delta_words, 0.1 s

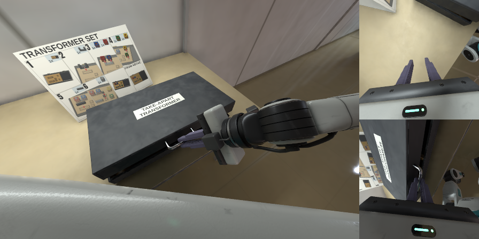R 14 357 167, -58 78 24, 43 54 -72, 10. L -492 288 87, 0 100 0, 88 0 -47, 40. Base. Head 6 54. Camera 1266, 0 81 58, 100 0 0

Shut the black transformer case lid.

R right 1 near 1 tipaway 0 close 3 L right 0 B500500500
